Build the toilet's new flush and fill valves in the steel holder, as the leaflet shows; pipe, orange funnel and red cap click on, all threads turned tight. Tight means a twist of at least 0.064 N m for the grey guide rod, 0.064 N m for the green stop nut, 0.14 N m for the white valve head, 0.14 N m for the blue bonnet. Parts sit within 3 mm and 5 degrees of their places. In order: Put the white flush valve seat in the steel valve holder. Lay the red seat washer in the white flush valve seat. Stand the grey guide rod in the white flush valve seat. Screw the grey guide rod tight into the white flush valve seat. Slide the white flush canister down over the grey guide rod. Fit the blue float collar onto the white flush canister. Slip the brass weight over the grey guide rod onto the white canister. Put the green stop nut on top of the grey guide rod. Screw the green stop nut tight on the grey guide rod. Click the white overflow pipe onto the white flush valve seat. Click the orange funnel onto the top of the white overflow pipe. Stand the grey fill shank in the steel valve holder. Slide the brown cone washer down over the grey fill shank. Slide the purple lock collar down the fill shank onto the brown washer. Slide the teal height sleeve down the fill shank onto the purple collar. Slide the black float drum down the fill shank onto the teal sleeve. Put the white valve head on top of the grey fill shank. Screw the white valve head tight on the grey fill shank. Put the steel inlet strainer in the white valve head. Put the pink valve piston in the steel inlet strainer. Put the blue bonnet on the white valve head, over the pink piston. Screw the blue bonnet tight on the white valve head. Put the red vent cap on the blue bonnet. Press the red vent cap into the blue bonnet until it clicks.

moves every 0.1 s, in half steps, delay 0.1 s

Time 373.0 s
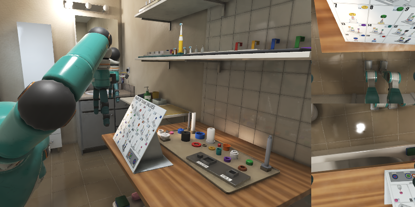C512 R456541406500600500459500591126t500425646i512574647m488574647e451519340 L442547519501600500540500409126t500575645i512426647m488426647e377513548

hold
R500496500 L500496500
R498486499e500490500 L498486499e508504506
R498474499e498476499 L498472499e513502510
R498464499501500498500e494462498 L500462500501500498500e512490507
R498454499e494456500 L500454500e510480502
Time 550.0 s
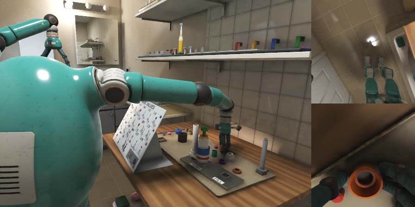C512 R588610496500600500493500400036t500473646i512525647m488527647e542529441 L355504535501600501600499501126t500575645i512426647m488426647e312479484

Rt500505500i500494500m500495500
Rt500506500i500494500m500495500
Rt500506500i500494500m500495500
Rt500501500i500499500m500495500
Rt500507498i500494498m500496499
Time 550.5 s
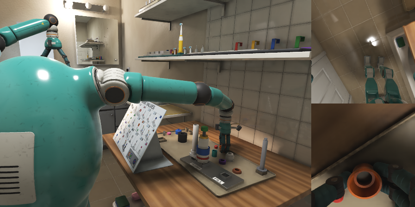C512 R588610496500600500493500400027t500478646i512521648m488522647e542529441 L355504535501600501600499501126t500575645i512426647m488426647e312479484

Rt500518492i500485494m500488495
Rt500529486i500478491m500480492
Rt500530485i500476490m500478491
R500496500
R499490501500498500500
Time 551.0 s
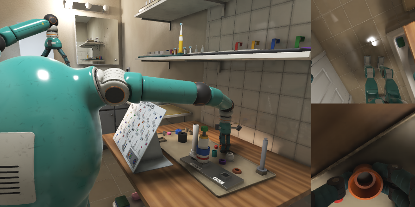C512 R588610496500600500493500400023t500480645i512519647m488521646e542528441 L355504535501600501600499501126t500575645i512426647m488426647e312479484

R493474504500490500500t500528486m500477491
R484458507500478500500
R468444513500460500500
R452438517500444500500
R445438519499438501500
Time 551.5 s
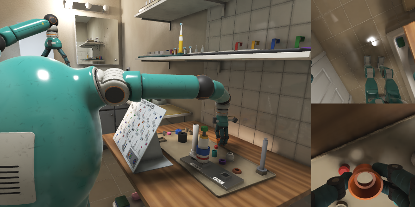C512 R579596499500600500528500404023t500480645i512519647m488521646e543519436 L355504535501600501600499501126t500575645i512426647m488426647e312479484

R442442522499436501500
R438446523500434500500e500456492
R435448523499434501500e497462494
R436450522499436501500
R436448522500436500500
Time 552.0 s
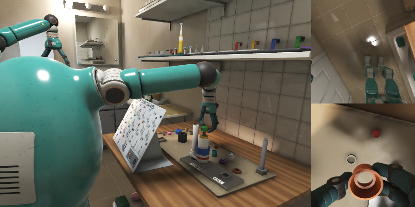C512 R562581505501600500579500439023t500480645i512519647m488521646e543508434 L355503535501600501600499501126t500575645i512426647m488426647e312479484

R434454522499436501500
R434454522499436501500
R434454522499434501500
R431452522499434501500
R429452520499436501500
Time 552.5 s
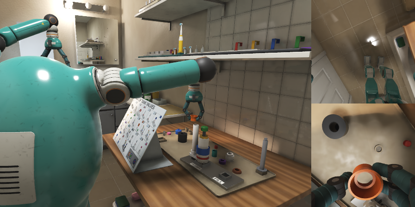C512 R543568511501600500600499498023t500480645i512519647m488521646e542505435 L355504535501600501600499501126t500575645i512426647m488426647e312479484

R431452519499436501500
R428452519499436501500
R428452519499436501500
R428448519499436501500
R425444516499436501500
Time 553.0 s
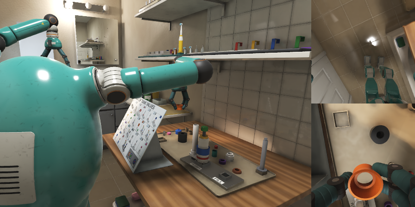C512 R525555515500600500586500551023t500480645i512519647m488521646e541507442 L355504535501600501600499501126t500575645i512426647m488426647e312479484

R425440513499436501500e486502543
R428440510499442501500e483494543
R439442505500460500500e485482533
R455448500500480500500e487476521
R476470499e493484510
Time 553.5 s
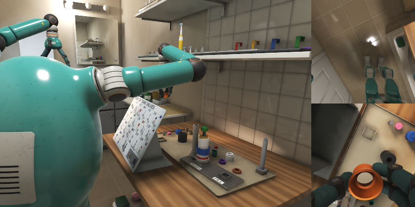C512 R508539517501600500555499583023t500480645i512519647m488521646e537504452 L355504535501600500600499501126t500575645i512426647m488426647e312479484

R492490500
R500500500
hold
hold
hold
B498499496
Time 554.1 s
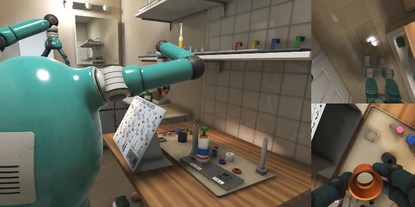C512 R507538517500600500555500583023t500480645i512519647m488521646e537504452 L355504535501600501600499501126t500575645i512426647m488426647e312479484

B493495484
B486489468
B479484453
B474481442
B471480435
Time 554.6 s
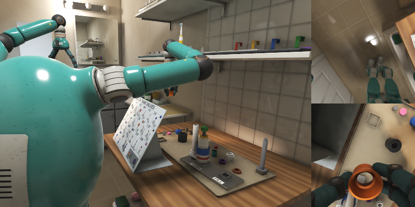C512 R523538498500600500565500576023t500480645i512519647m488521646e547504425 L374504533501600500599499490126t500575645i512426647m488426647e329479487

B471480434
B472481438
B476483447
B482486459
B489492474
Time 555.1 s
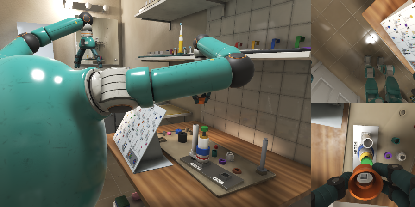C512 R550538450500600501581499559023t500480645i512519647m488521646e556504379 L414503520500600501594500466126t500575645i512426647m488426647e356479487

hold
hold
Rt500527487i500476490m500477490
hold
hold
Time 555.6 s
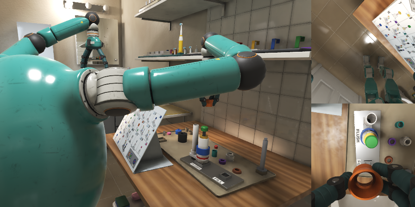C512 R551538448500600500582500557023t500480645i512519647m488521646e556504376 L416504520501600500594499465126t500575645i512426647m488426647e358479487

hold
hold
hold
hold
hold
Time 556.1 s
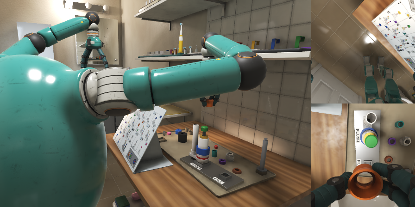C512 R551538447500600500582500557023t500480645i512519647m488521646e556504376 L416504520501600500593499464126t500575645i512426647m488426647e358479487

R495522517500480500500e500500511
R487546536500458500500e500508526
R485558546500444500500
R485558546500436500500
R485560546497434501500
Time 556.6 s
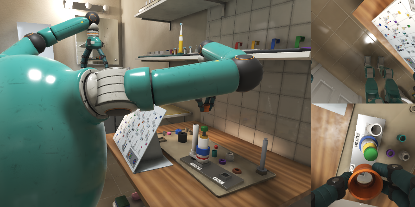C512 R548549456500600500553499584023t500480645i512519647m488521646e556508383 L416504520501600500593499464126t500575645i512426647m488426647e358479487

R483560545497434501500
R483558545500440500500
R484552541502450501500
R492532525500470500500
hold
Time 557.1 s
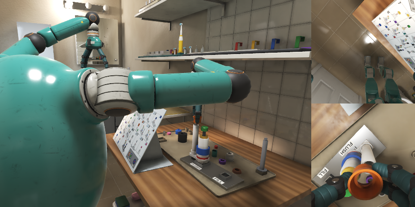C512 R544563467500600500509500600023t500480645i512519647m488521646e554516393 L416504520501600500593499464126t500575645i512426647m488426647e358479487

hold
hold
R501504498506500502500
R502508496511500505500
R502512496
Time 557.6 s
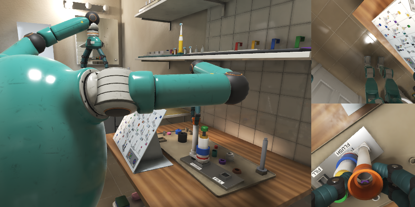C512 R544564467499600502507498600023t500480645i512519647m488521646e555517390 L416504520501600500593499464126t500575645i512426647m488426647e358479487

R501518498
R500520500
R500520500
R501520498
R501528498
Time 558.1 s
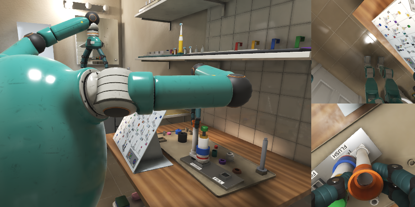C512 R544567467498600505507495600022t500481645i512519647m488521646e555518389 L416504519501600500593499464126t500575645i512426647m488426647e358479487

R503530499
R503532499t500528486m500478492
R503532497
hold
hold
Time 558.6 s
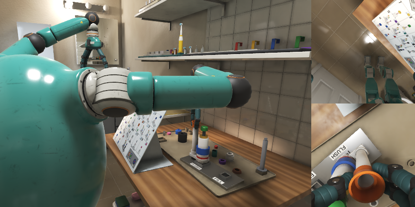C512 R544568467498600506507494600022t500482644i512520646m488522645e555519389 L416504519501600500593499464126t500575645i512426647m488426647e358480487

R503518497t500520492i500482494m500482495
R503508497t500507498i500493499m500494499
R503506499t500499500i500501500m500501500
Rt500498500i500501500m500502500
Rt500497500i500502500m500503500
Rt500496500i500503500m500503500
